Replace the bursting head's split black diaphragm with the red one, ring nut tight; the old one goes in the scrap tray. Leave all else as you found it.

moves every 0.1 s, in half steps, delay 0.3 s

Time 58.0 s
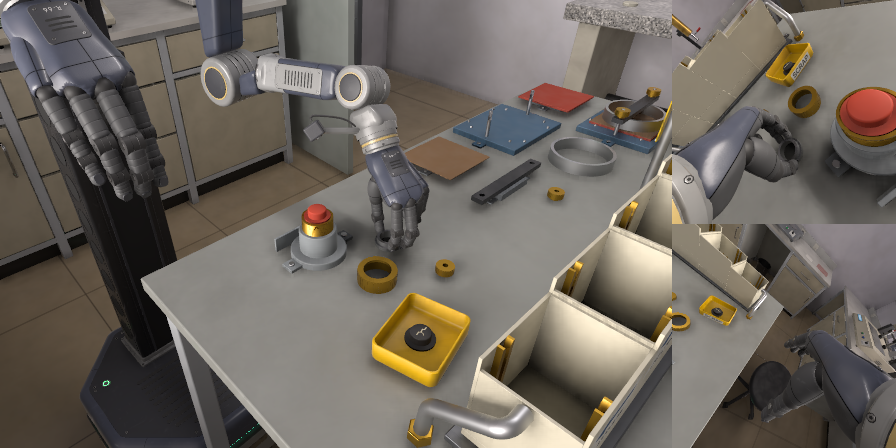C537 R448556352500600500571500430096t515488623i521606624m504606625r487607622l472604602e364539343 L519623408500600499451501587033t515479625i524432626m506430626r490460566l478461560e448582479

Li500503500r500500497l501500497
L499500503i500503500r500500497l501500498
L499488503
L499472503r500500497l500500498
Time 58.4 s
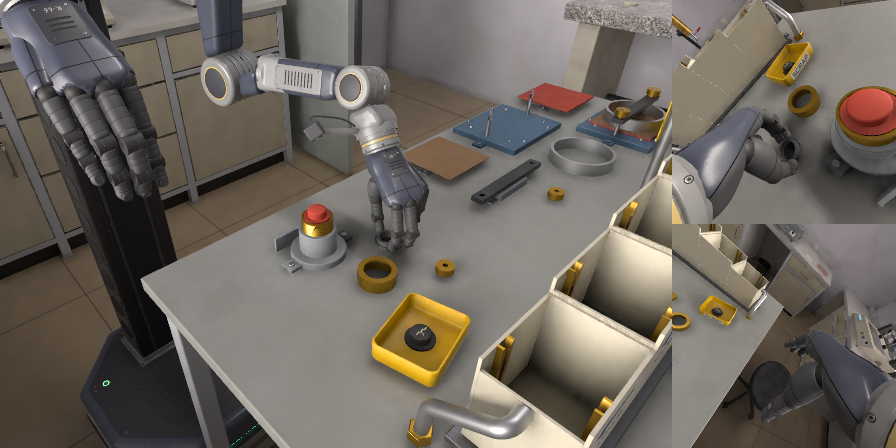C537 R448557352500600500571500430096t515488623i521606624m504606625r487607622l472604602e364539343 L519623408500600499451500587033t515478624i523431625m506430625r490460563l479460557e448583479

L498444501t501493499i500502500m500505499l500500498
L494422500r500499498
L482410498i499503499l500499499
L464412494t500492499m500506498r500499499l500499499
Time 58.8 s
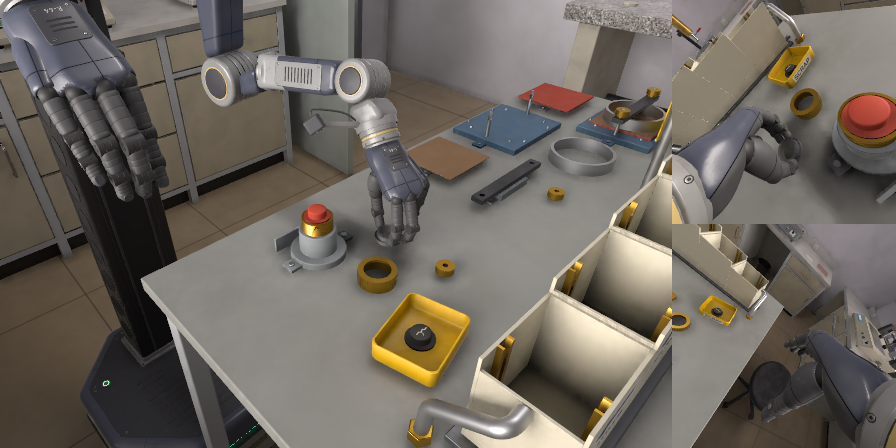C537 R449557352500600500571500430096t515488623i521606624m504606625r487607622l472604602e364539343 L519619408500600500451500587033t515478624i524431625m506429626r490460560l479461555e448583479

L436436487t500491499i499504499r500499498l500499499
L411464484l500499498
L402484483
L411494484r499499499l500499499
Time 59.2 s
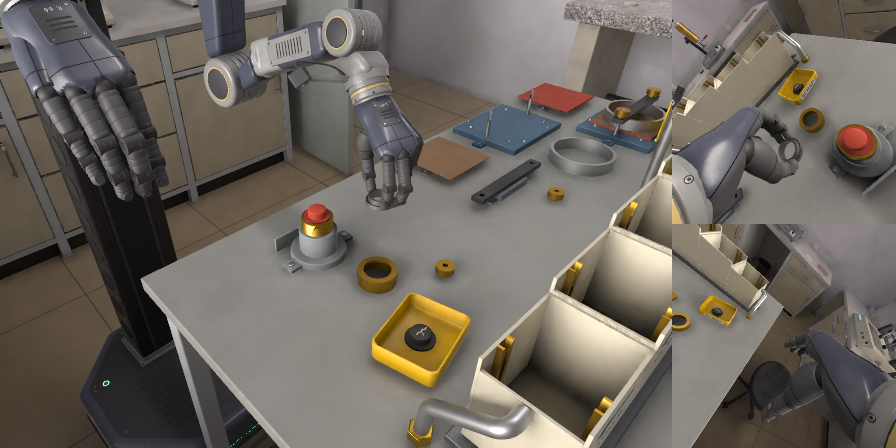C537 R449557352500600500571500430096t515488623i521606624m504606625r487607622l472604602e364539343 L514600407500600499450501587033t515478624i523431625m506430626r490459558l479460553e450582477

L438502489
L466508495
L487510500
L496508501
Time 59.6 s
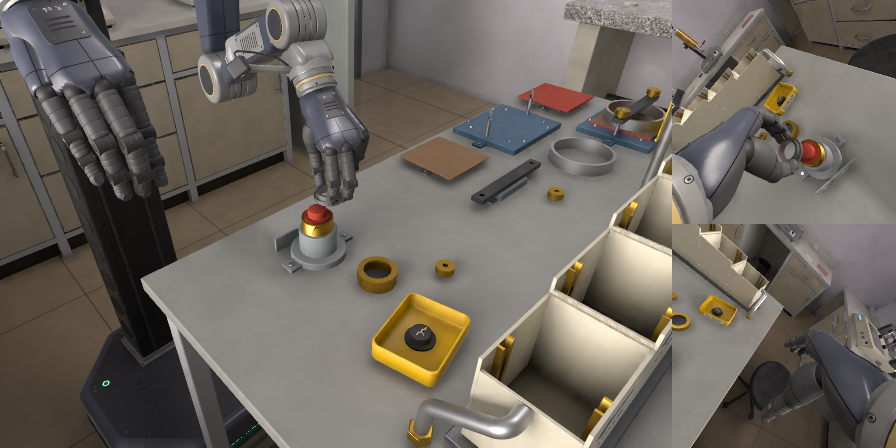C537 R448556352500600500571500430096t515488623i521606624m504606625r487607622l472604602e364539343 L493598402500600500451500587033t515478625i523431625m506430626r490458557l478458551e445583484

hold
hold
hold
L498510501
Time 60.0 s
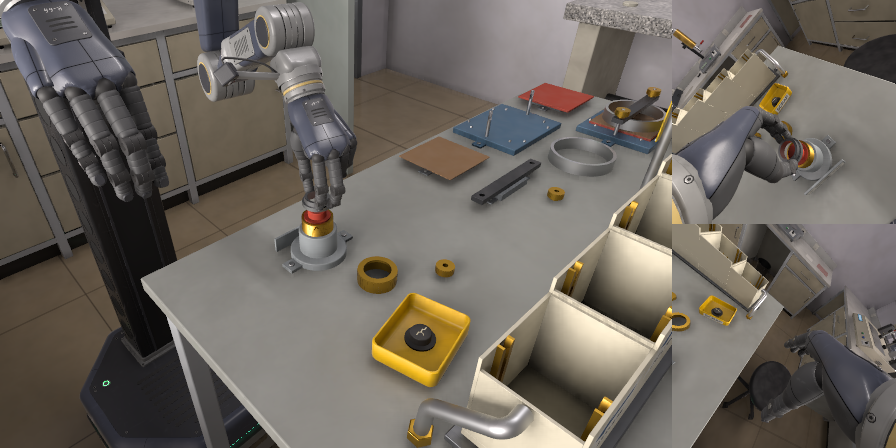C537 R449557352500600500571500430096t515488623i521606624m504606625r487607622l472604602e364539343 L491600402500600500450500587033t515478625i523431625m506430626r490458557l478458551e444583485

L498520501
L498522501
L499516503
L499510503
L501506502t500493499i500502500m500504499r500499499
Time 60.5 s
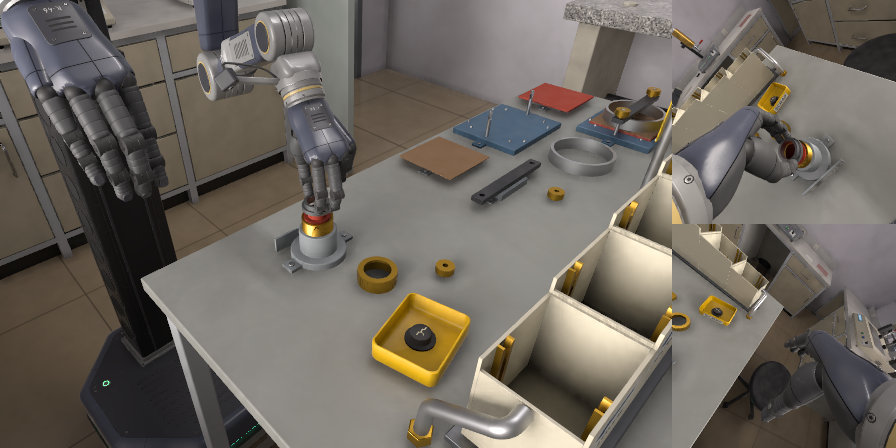C537 R448557352500600500571500430096t515488623i521606624m504606625r487607622l472604602e364539343 L491602402500600500451500587033t515478625i523431625m506430626r490458557l478458551e443583486

L501502502500498500500t500498500i500501500m500501500
L499502503500494500500t500501500i500499500m500499500r500501500
Lt500502500i500498500m500497500r500501500
Lt500503500i500496500m500496500
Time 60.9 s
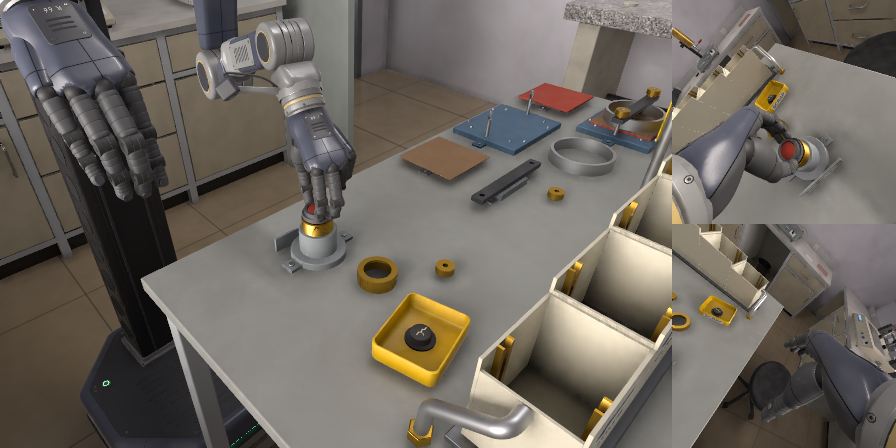C537 R448556352500600500571500430096t515488623i521606624m504606625r487607622l472604602e364539343 L491605402500600500450500587033t515479625i524431626m506430626r490457556l478458551e443583487

L501500502t500504500i500495500m500495500
Lt500506500i500494500m500494500r500501502l501502502
Lt500503500r500501506l500501502
L499488503m500498500l501502506
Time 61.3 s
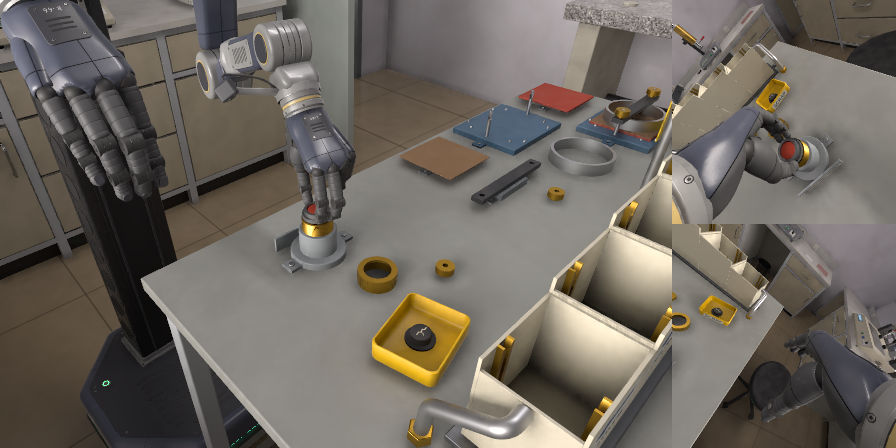C537 R448557352500600500571500430096t515488623i521606624m504606625r487607622l472604602e364539343 L491605402500600500448500586039t515481625i524428626m506426626r490458556l478458551e443583487

L499472503t500499500
L512466493500490500500t500507500i500491500m500492500r500500502l500501503
L528470479500474500500t500511500i500488500m500489500r500500502l500500502
L545484466500466500500r500500502l500500502
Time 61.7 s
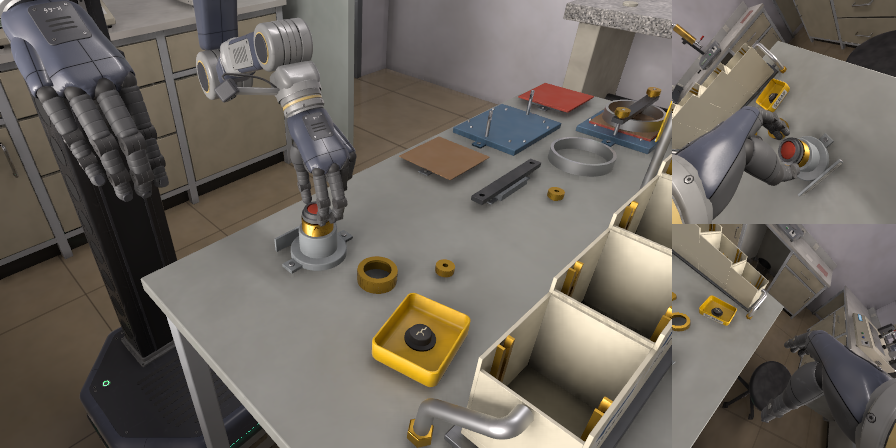C537 R448557352500600500571500430096t515488623i521606624m504606625r487607622l472604602e364539343 L491603402500600500448500586048t515485625i524423626m506422626r490459562l478460555e443583486

L559496457500466500500m500495499r500500502e525492435
L564506455500466500500r500500502
L563514456500464500500l501500501
L553528464499464498500
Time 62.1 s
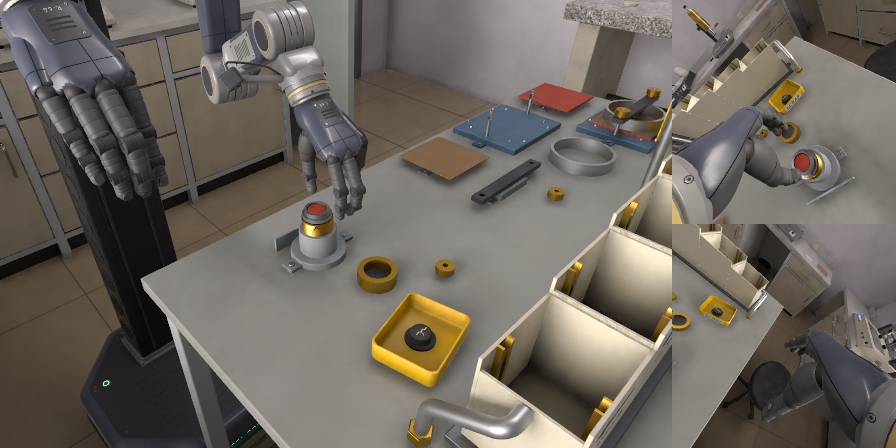C537 R448556352500600500571500430096t515488623i521606624m504606625r487607622l472604602e364539343 L497598398500600500435500576067t515494625i524412626m506412626r490459564l478461558e447583479

L538544475499466498500
L521548488499466498500
L509538495499466498500
L500526500499468498500
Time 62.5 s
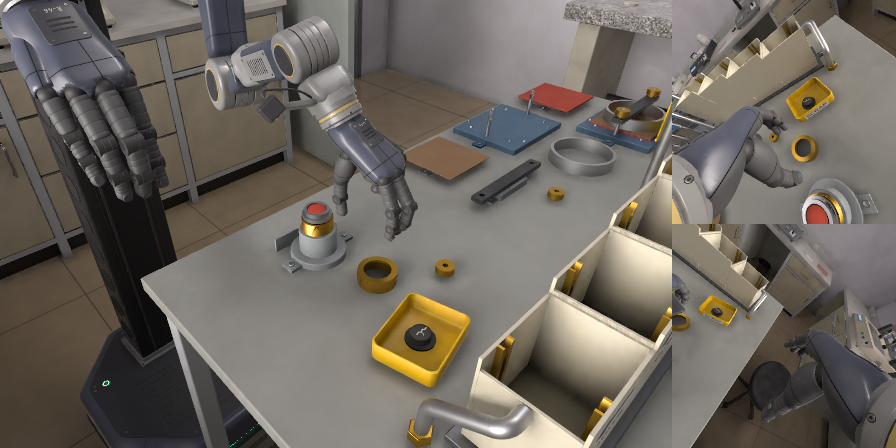C537 R448557352500600500571500430096t515488623i521606624m504606625r487607622l472604602e364539343 L511603387499600500416499554070t515496625i524411626m506411625r490459566l479461560e453579465

L499516503500472500500
L499510503500480500500
L501506502500488500500
hold
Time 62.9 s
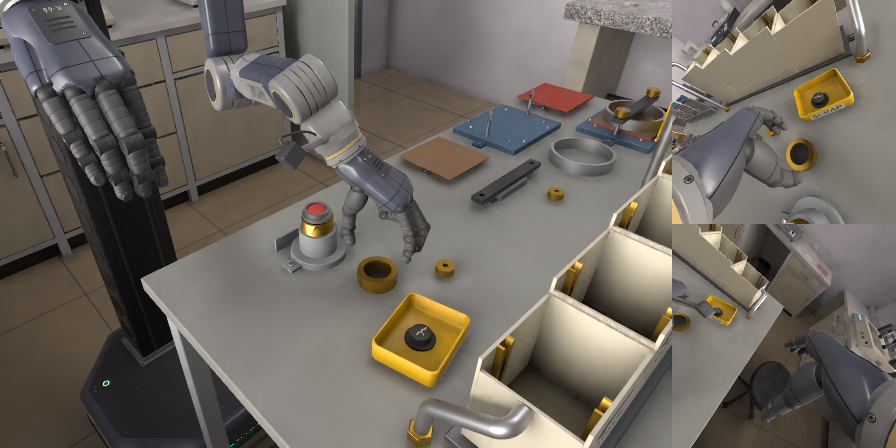C537 R448557352500600500571500430096t515488623i521606624m504606625r487607622l472604602e364539343 L513611386500600500405500531070t515496625i524411626m506411625r490459566l479461560e452579462

hold
L499516503i500501500m500502501
L498532501t500499500m500501500
L499538503t500493500i500503500m500504500r500500499l500500499
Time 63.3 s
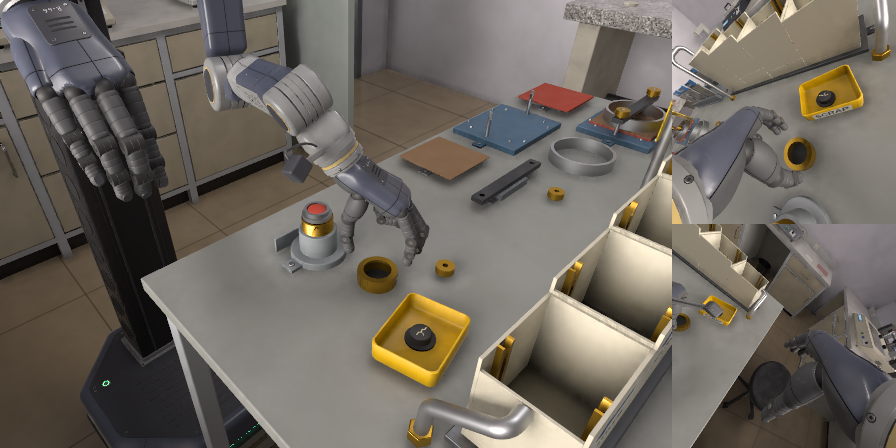C537 R448557352500600500571500430096t515488623i521606624m504606625r487607622l472604602e364539343 L514613386500600500403500523070t515496625i524411626m506411625r490459566l479461560e452578461

L499534503t500500499i500500499m500501500r500501500l500501500
L499526503t500494500i500504500m500504500r500500499l500500499
L499516503t500499500m500503500r500500501l500500501
L499508503t500490500i500511500m500511500
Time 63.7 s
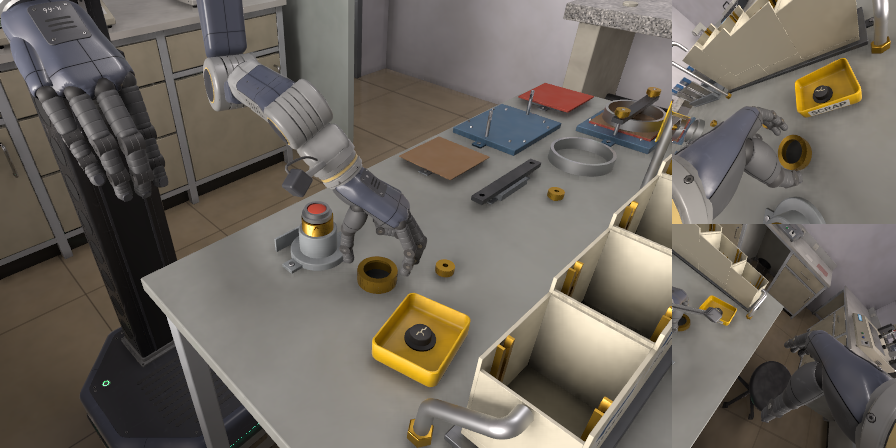C537 R448557352500600500571500430096t515488623i521606624m504606625r487607622l472604602e364539343 L513619386500600500403500524065t515493625i524413626m506413625r490459565l479461559e452579462

L499504503t500489500i500512500m500512500
Lt500490500i500512500m500508500
Lt500496500i499500500m500500499l500500499
Lt501488499i499501500m500502499r500500497l500500498
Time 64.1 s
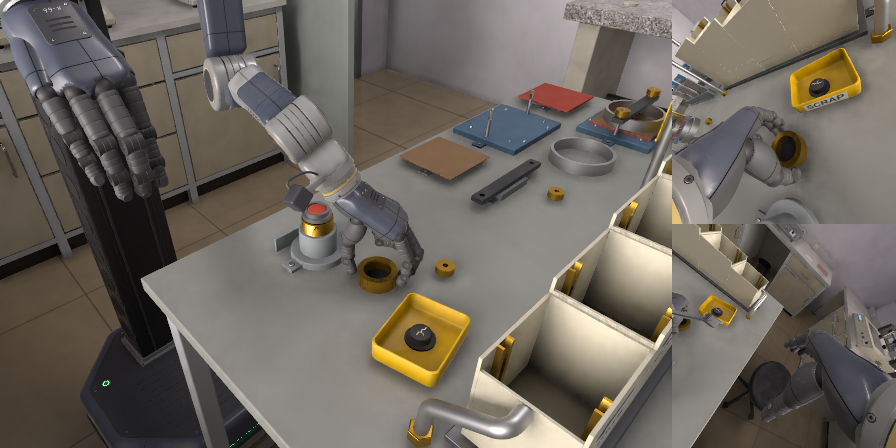C537 R448557352500600500571500430096t515488623i521606624m504606625r487607622l472604602e364539343 L513623386500600500403500524054t515489625i524419625m506419626r490460566l479461560e452579463

Lt502481497i499504499m500505498l501500497
Li499507499m500508498r500500497
Lt501482498i499510499m500510498r500500497l501499497
L501498502r500500497
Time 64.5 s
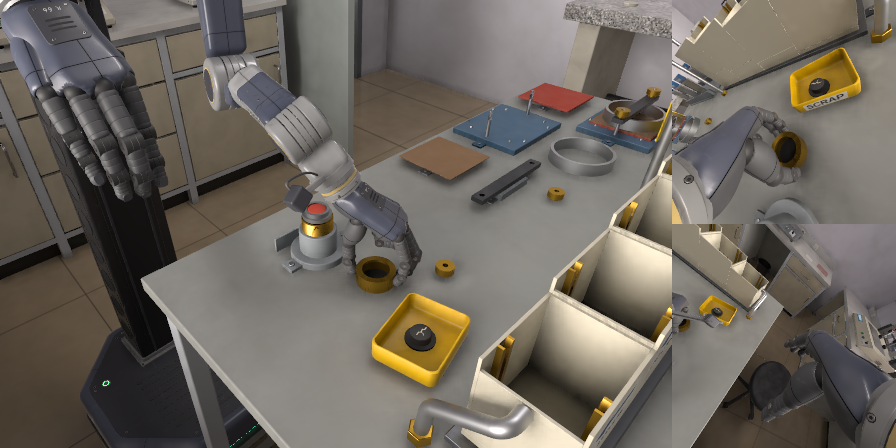C537 R448557352500600500571500430096t515488623i521606624m504606625r487607622l472604602e364539343 L513623386500600500403500524054t515489625i524420626m506420625r490460566l478461559e452579463

L501486502t501482498i499510499l501500498
L499470503500496500500r500500497l500500498
L498448501499484498500
L497432503499472498500r500499497l500500498
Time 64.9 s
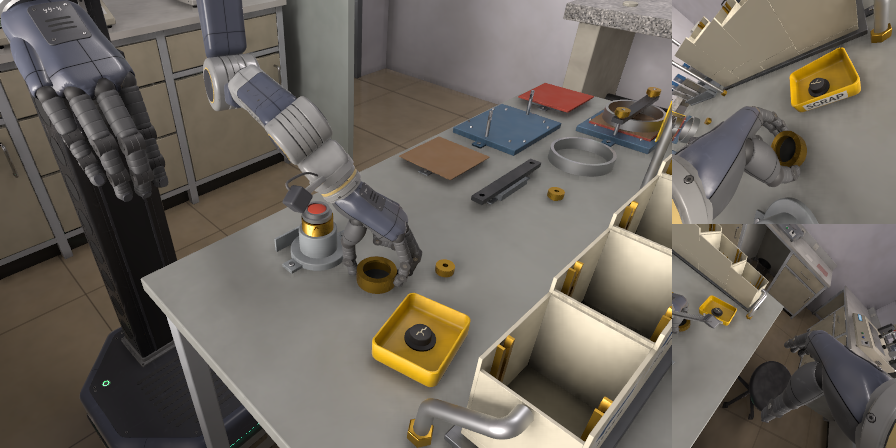C537 R448557352500600500571500430096t515488623i521606624m504606625r487607622l472604602e364539343 L513623386500600500403500524052t515487625i524420626m506420625r490460561l479460555e452579463

L490422508500466500500l500499498
L482422515500464500500
L467434527500464500500r500499498
L449450540500464500500
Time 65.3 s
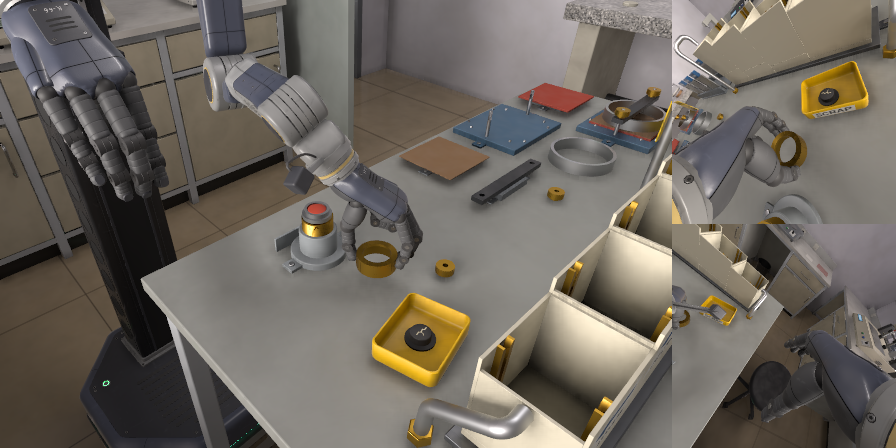C537 R448557352500600500571500430096t515488623i521606624m504606625r487607622l472604602e364539343 L513611386500600500400500509052t515487625i524420626m506420625r490459558l479460553e452577458

L436468551500464500500r500499499l500499499
L430486558501464502500
L438498551501466502500
L452502539502466499500
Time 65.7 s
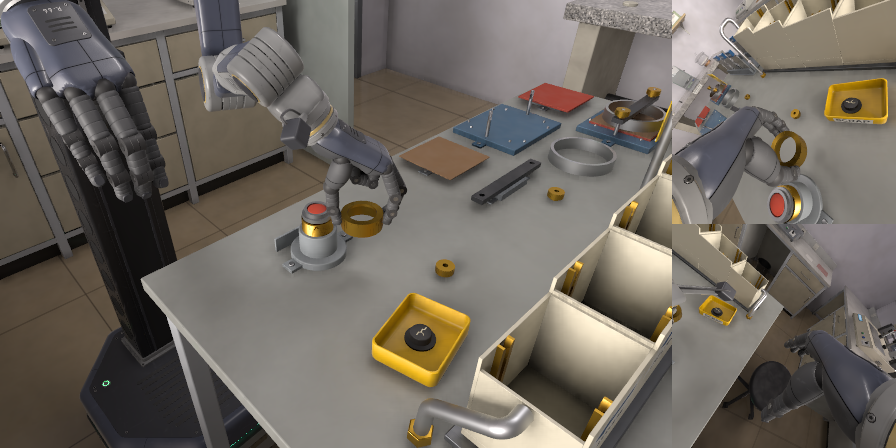C537 R448557352500600500571500430096t515488623i521606624m504606625r487607622l472604602e364539343 L506599391501600500401501485052t515487625i524420626m506420625r490458557l478459552e451576456

L471508526503468501500
L488510513501472502500
L496508506500482500500
L497506503500492500500
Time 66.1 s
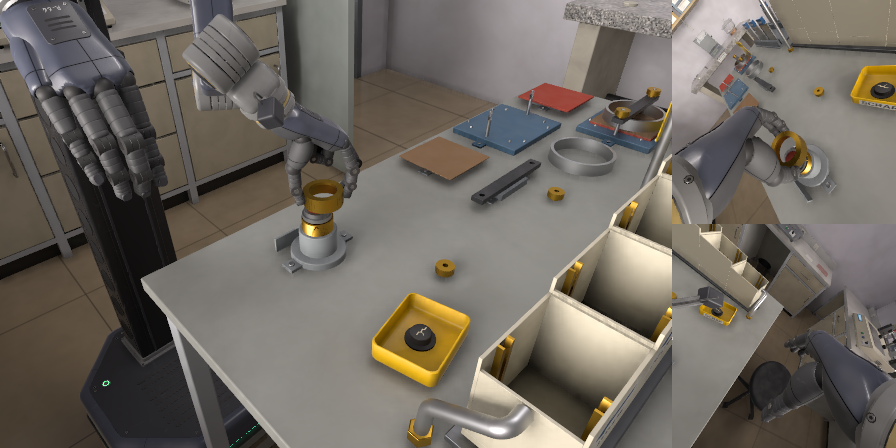C537 R448556352500600500571500430096t515488623i521606624m504606625r487607622l472604602e364539343 L492598402501600500410501457052t515487625i524420626m506420625r490458556l478458551e446578459

L499502503
hold
hold
hold
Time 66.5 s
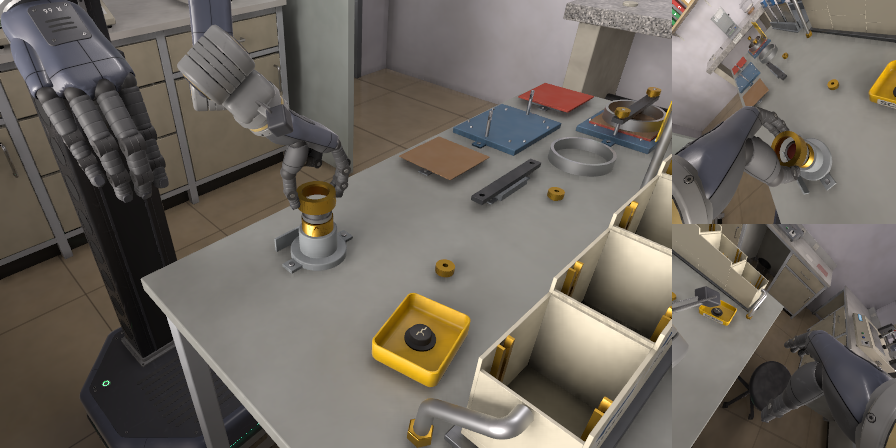C537 R448557352500600500571500430096t515488623i521606624m504606625r487607622l472604602e364539343 L491600402501600500415500447052t515487625i524420626m506420625r490458556l478458551e446578458

L501504504
L503510503
L501516504
L499520503
L499520503
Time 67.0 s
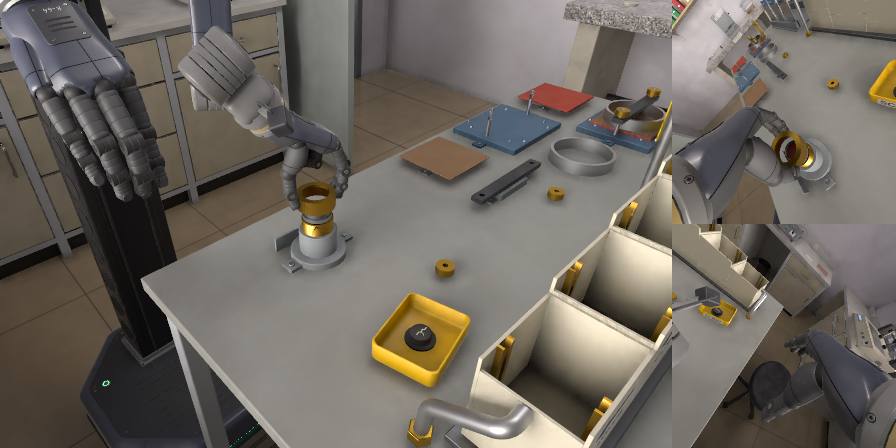C537 R448557352500600500571500430096t515488623i521606624m504606625r487607622l472604602e364539343 L491600402500600500415500447052t515487625i524420626m506420625r490458556l478458551e446578458

L501516502
L501510502
L499504503
hold
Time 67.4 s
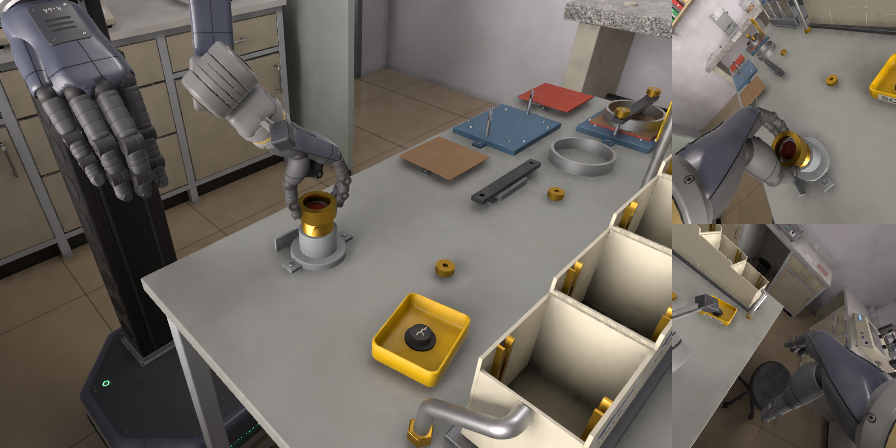C537 R448557352500600500571500430096t515488623i521606624m504606625r487607622l472604602e364539343 L491604402500600500415500447052t515487625i524420626m506420625r490458556l478458551e446578459

hold
L501500502500544500500
L501502502500590500500
L501500502500606500500
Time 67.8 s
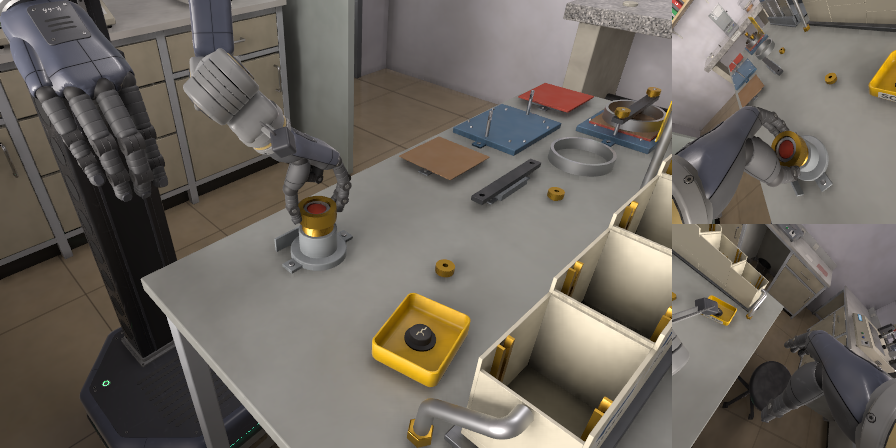C537 R448557352500600500571500430096t515488623i521606624m504606625r487607622l472604602e364539343 L491606402500600500415500447052t515488625i524420626m506420625r490458556l478458551e446578460

L501500502500608500500
L501502502500608500500
L498502501500606500500
L498500501498600501500t499481497r499499499
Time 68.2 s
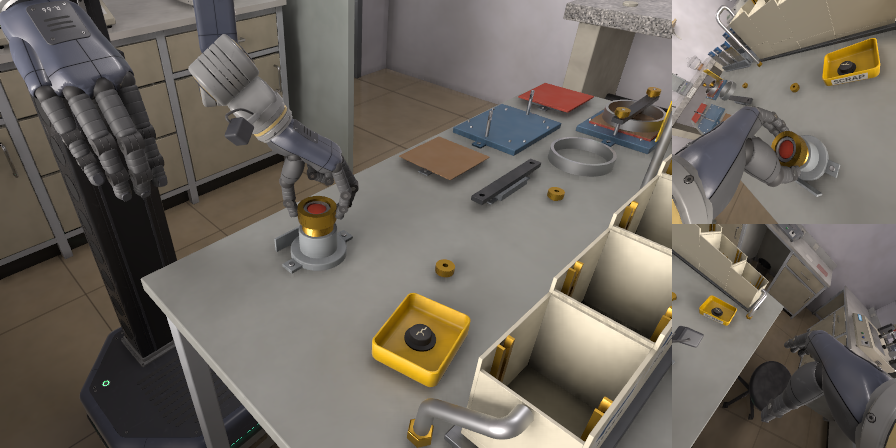C537 R448556352500600500571500430096t515488623i521606624m504606625r487607622l472604602e364539343 L491606402499600500402499517052t516488625i524421626m506421625r490458556l478458551e445583478

L499500503498596501500
L499502503497594499500
L499502503499592498500
L499500503500596500500
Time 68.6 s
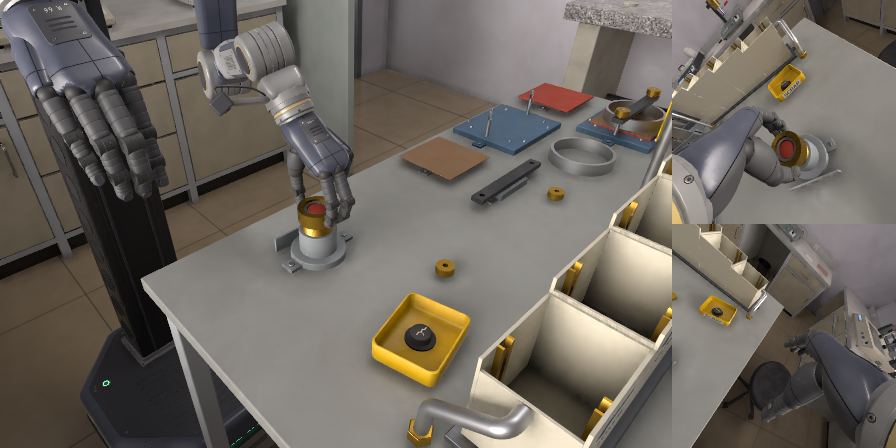C537 R448557352500600500571500430096t515488623i521606624m504606625r487607622l472604602e364539343 L491606402499600501434499575052t515488625i524421626m506421625r490457556l478458551e443583487

L499500503500602500500
L498500501500606500500
L498500501500608500500e556482415
L499500503498588501500
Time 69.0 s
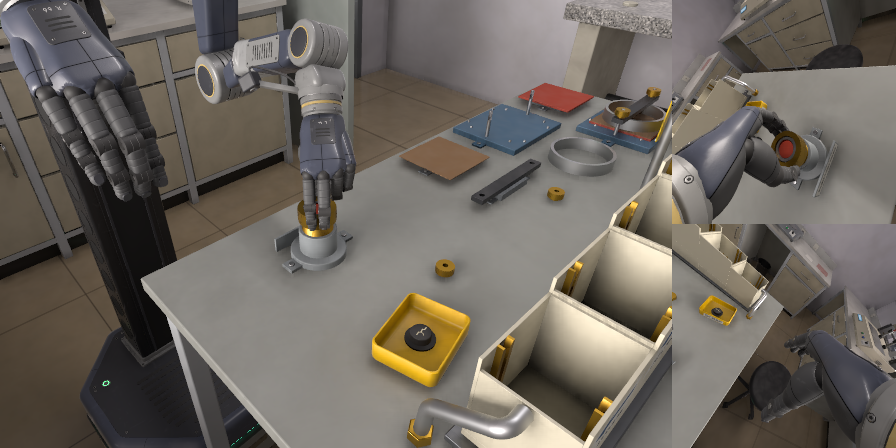C537 R448557352500600500571500430096t515488623i521606624m504606625r487607622l472604602e364539343 L491606402500600500500500600052t515487624i524421626m506421625r490457556l478458551e444583482

L499500503500546500500
hold
hold
hold
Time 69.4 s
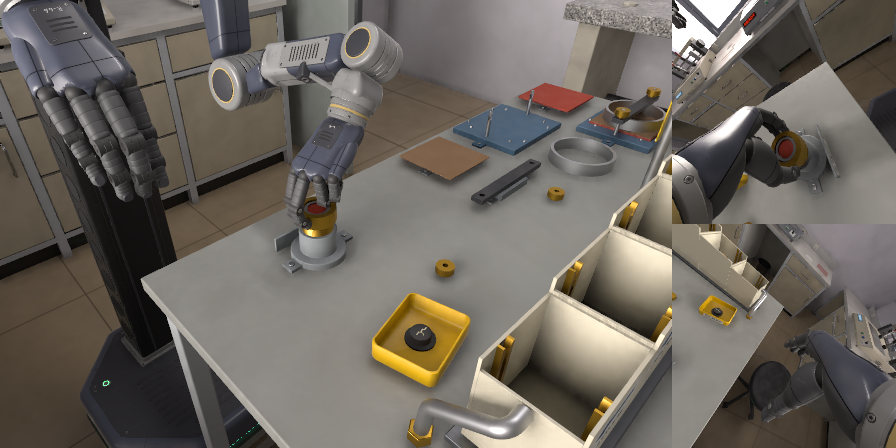C537 R449557352500600500571500430096t515488623i521606624m504606625r487607622l472604602e364539343 L491606402500600500565500576052t515488624i524421626m506421625r490457556l478458551e456579466

L501500502500496500500t500490499i500505499m500505499
L501498502500494500500t500499500i500501500m500501500
L501498502500490500500t500501500i500499500m500499500
L501500502500480500500t500503500i499497500m500498500
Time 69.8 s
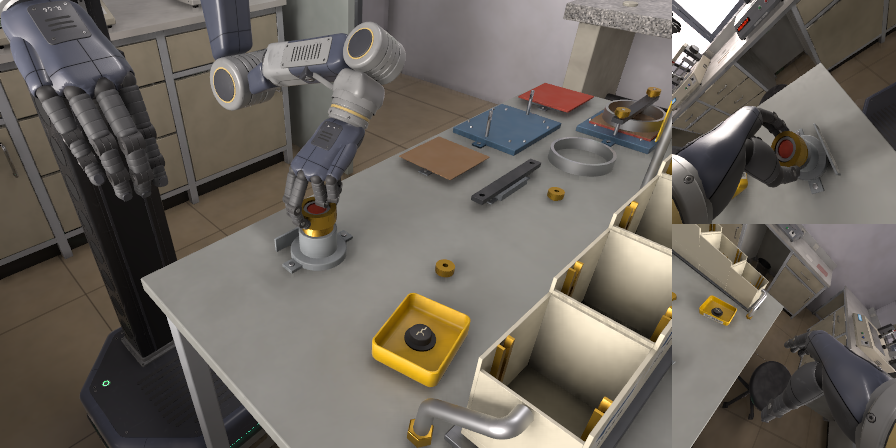C537 R448556352500600500571500430096t515488623i521606624m504606625r487607622l472604602e364539343 L491606402500600500564500577052t515488624i524420625m506420625r490457556l478458551e456579466

L499500503500446500500t500503500i499496500m500496500
L500500504500410500500t501503500
L498498505500396500500r500500501l500500501
L499498503499396498500t501500500r500502504l501502503
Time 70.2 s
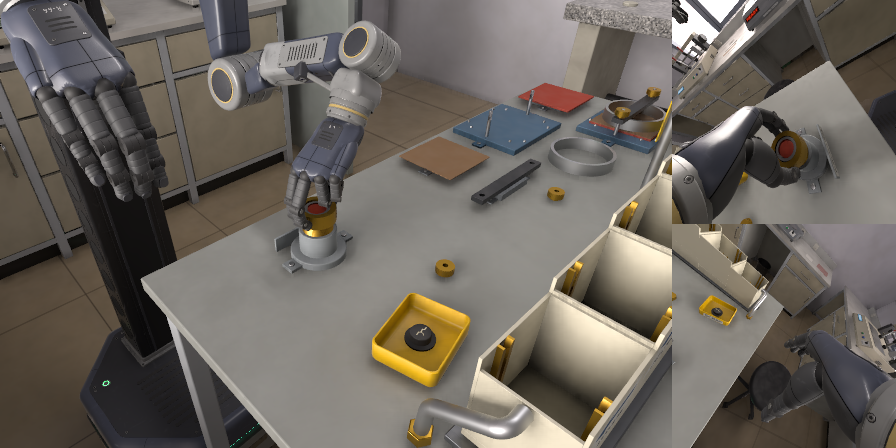C537 R448557352500600500571500430096t515488623i521606624m504606625r487607622l472604602e364539343 L491606402500600500553500585057t514490624i524418625m506418625r490457556l478458551e454580467

L498498501499400498500t500499500r500501504l501503504
L498498501498406501500r501503504l500501503
L500500500498408501500r500501505l500500502
L500500500500406500500l500500502
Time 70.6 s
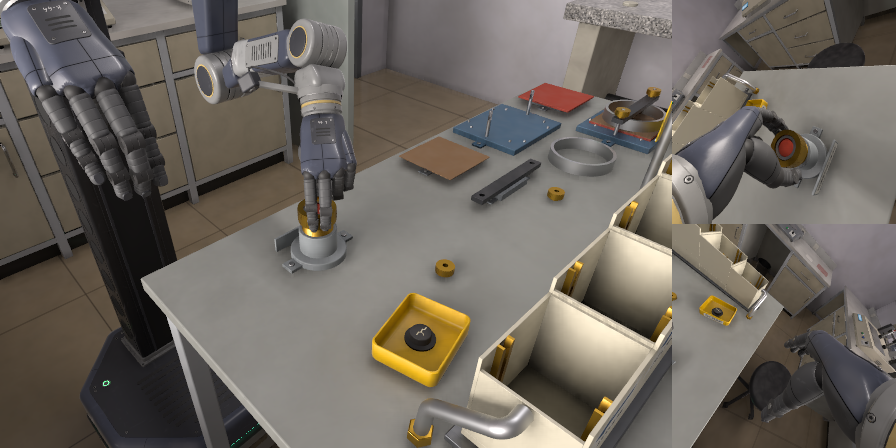C537 R448556352500600500571500430096t515488623i521606624m504606625r487607622l472604602e364539343 L491606403500600501471499596061t515492624i523416625m506416625r490459559l478460554e443583485

L498498501500402500500r500499503
L500498500499396498500r500500502l501500502
L501500502501392497500r500500502
L501500502500390500500r500500502l501500502
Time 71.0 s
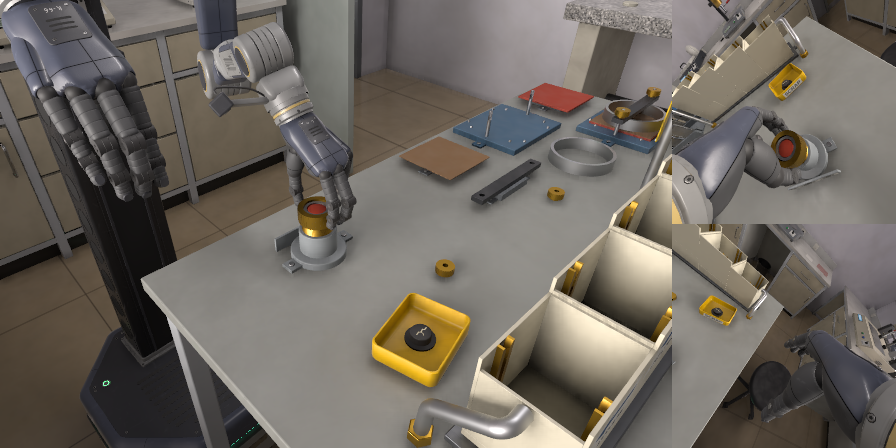C537 R449557352500600500571500430096t515488623i521606624m504606625r487607622l472604602e364539343 L491606402499600500421499561061t515492624i523416625m506416625r490460563l478460556e443583487

L501498502501390502500l500500502
L499498503501390502500
L499498503503400501500t500495500i500505500m500505500e495466404
L499498503503438501500
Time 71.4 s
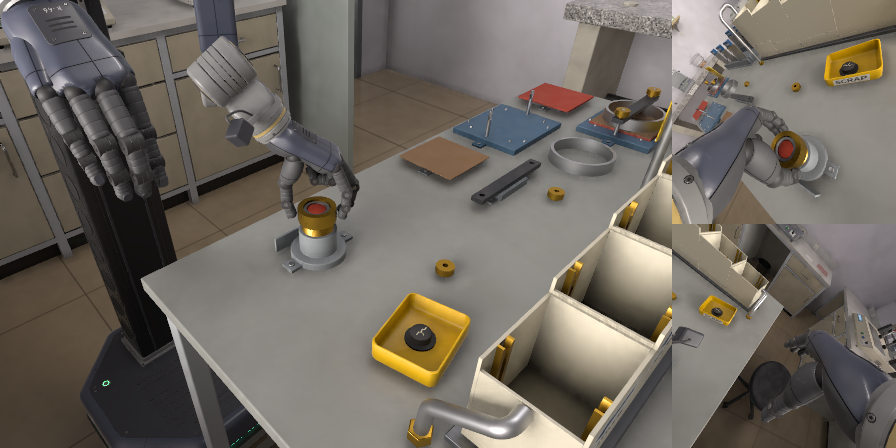C537 R448557352500600500571500430096t515488623i521606624m504606625r487607622l472604602e364539343 L491606402500600499401500484061t515492624i523416625m506416625r490460566l479461558e445582473

L499500503500476500500t500495500m500505500e488488473
L500500504500498500500t500501500i500499500m500500499
L498500505500522500500t501493500i500502500m500503500r500500499
L500500504500560500500t501485498i500507499m500507498r500500497l501500498
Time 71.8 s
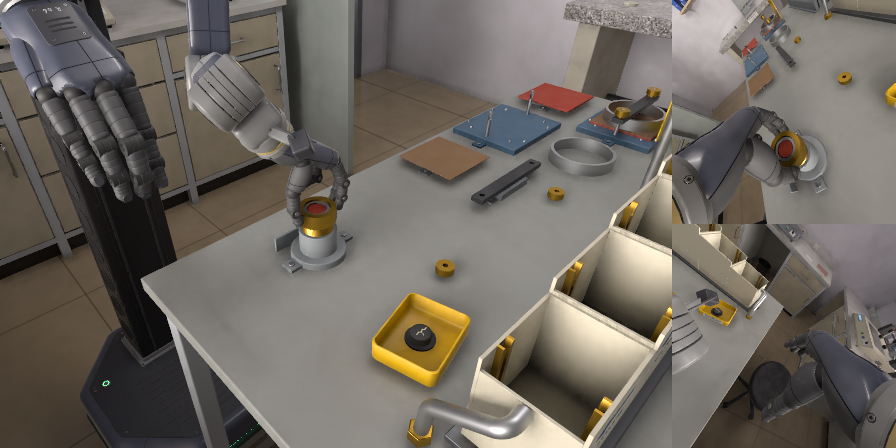C537 R448557352500600500571500430096t515488623i521606624m504606625r487607622l472604602e364539343 L491606402500600500427500432055t515488624i523419626m506418626r490460566l478460559e445576455

L501500502501592502500t501477497i499512499m500511498
L501500502501606502500r500500497l501500497
L501500502498608501500t500477496i499512499m500511498r500500497
L501500502498606501500l500500498
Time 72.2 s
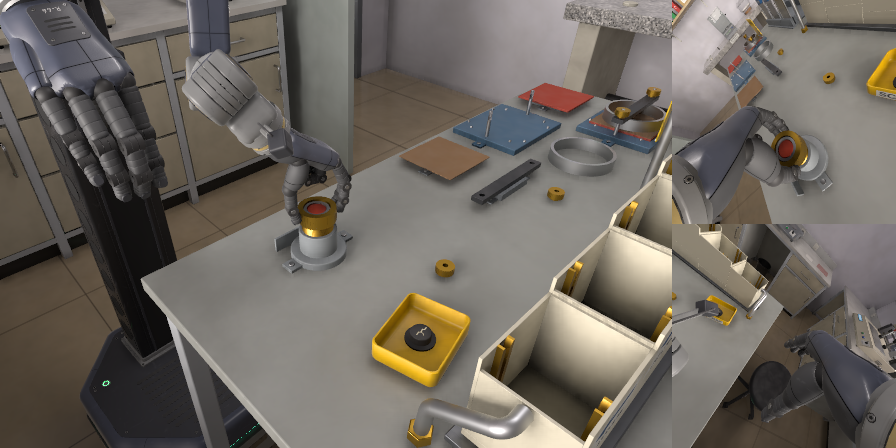C537 R448557352500600500571500430096t515488623i521606624m504606625r487607622l472604602e364539343 L491606402500600501406500466053t516487624i524419625m506419625r490460564l479460558e444580465

L499500503500604500500r500500497l500500498
L499500503500600500500
L499500503498596501500r500499497l500499498
L499500503498592501500
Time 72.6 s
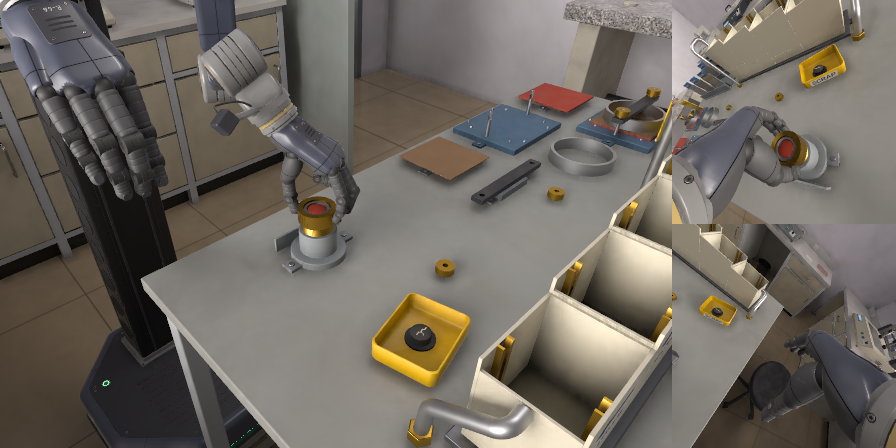C537 R448556352500600500571500430096t515488623i521606624m504606625r487607622l472604602e364539343 L491606402499600500410499545052t516487624i524420626m506420625r490460561l479460555e443583484

L499500503500592500500r500499497l500499498
L501500502500596500500
L499500503500600500500
L499500503500604500500r499499499l500499499
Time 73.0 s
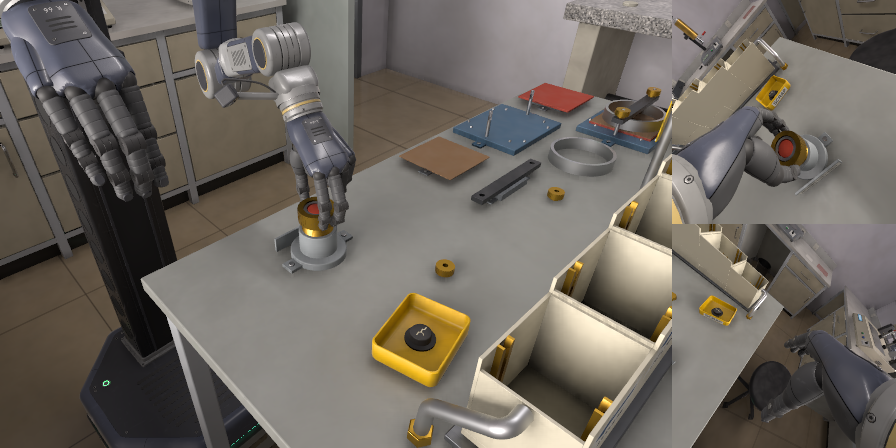C537 R448557352500600500571500430096t515488623i521606624m504606625r487607622l472604602e364539343 L491606402500600500453500588052t516486624i524420626m506420625r490459558l479459553e442583488

L498500501500606500500
L499498503500582500500t500489499i499506499m500506499r500499500
Lt500499500i500499500m500500501r501501500l500501501
L498498501500506500500t500501500i500498500m500498500
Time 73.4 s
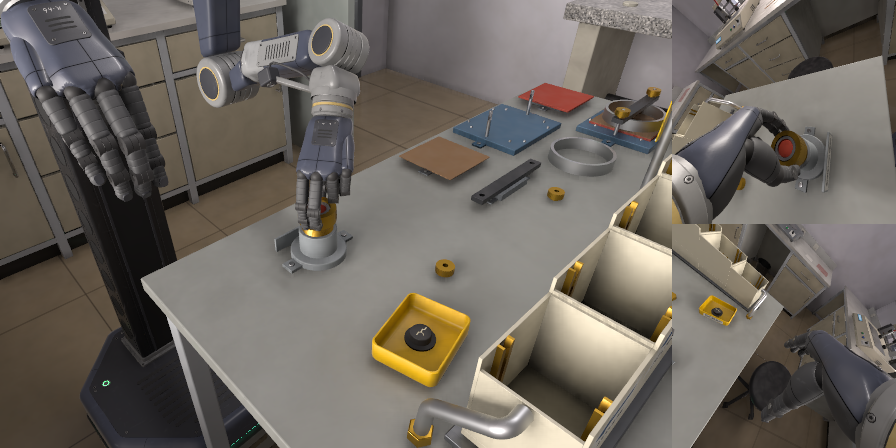C537 R448557352500600500571500430096t515488623i521606624m504606625r487607622l472604602e364539343 L491606402500600500527500596052t516487624i524420626m506420625r490458557l478459552e447582476

Lt499502500i500497500m500497500
L499500503t499503500i500496500m500496499
Li500497500
Lt500502500i500499500m500499500
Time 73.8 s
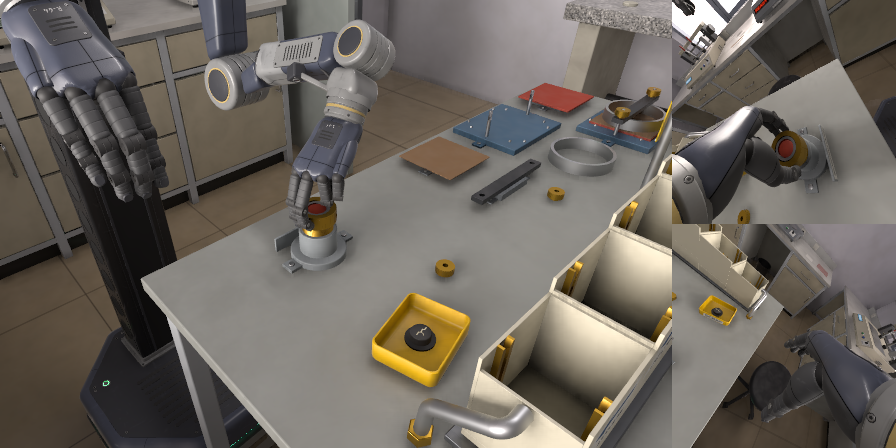C537 R448556352500600500571500430096t515488623i521606624m504606625r487607622l472604602e364539343 L491606402500600500551500586057t516489625i524417626m506418625r491459557l478459552e452581469

L499500503500474500500r500501502l501501502
L499500503500432500500r499500505l501501504
L499498503500406500500r499501505
L499498503500400500500
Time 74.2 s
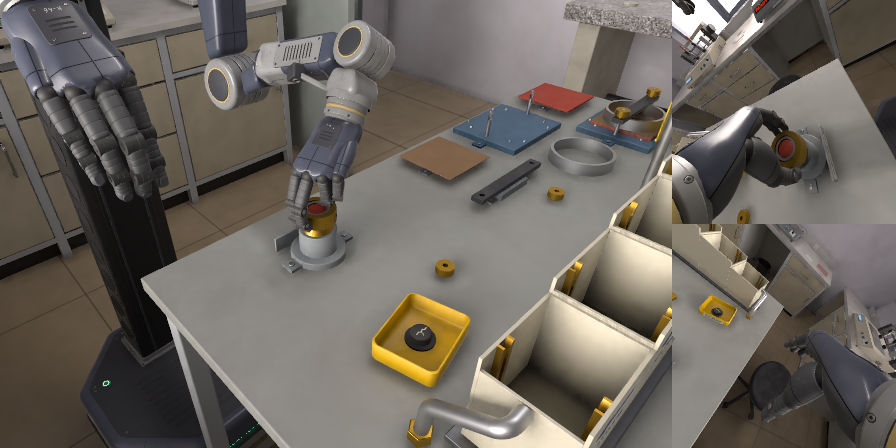C537 R449557352500600500571500430096t515488623i521606624m504606625r487607622l472604602e364539343 L491606402500600500548500588061t515491625i524415626m506415625r491459557l478459552e452581469

L498498501499402498500r500499504l500500502
L500498500499406498500t499500500r500499504
L500498500500406500500l500500502
L498500501500404500500r500500502
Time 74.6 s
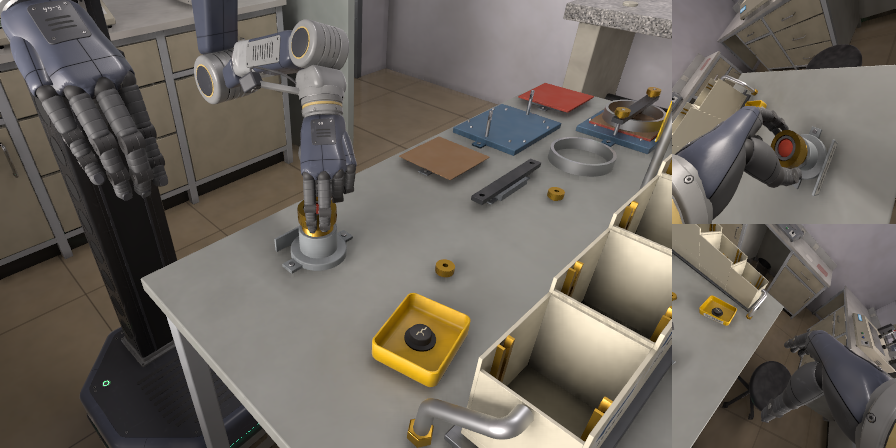C537 R448556353500600500571500430096t515488623i521606624m504606625r487607622l472604602e364539343 L491607403500600501481499598061t516492625i524415625m506415625r490460562l479460556e444583482

L499500503500404500500l500500501
L501498502499400498500
L501498502499394498500
L501498502500392500500l501501501e500490408
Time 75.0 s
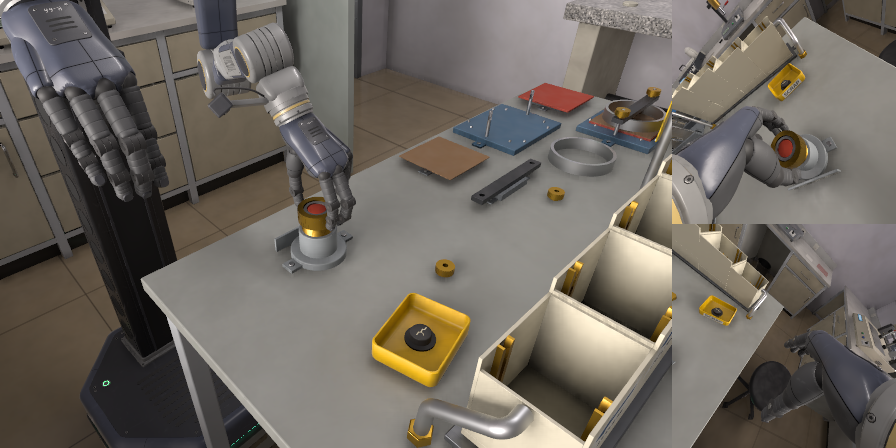C537 R448557352500600500571500430096t515488623i521606624m504606625r487607622l472604602e364539343 L491607402499600501416499555061t515492625i524415625m506415625r490459566l478460559e443583486

L501498502500392500500
L498500501501392502500
L499500503501394502500t500498500i500502500m500503500
L499498503500424500500t500496500i500505500m500505500
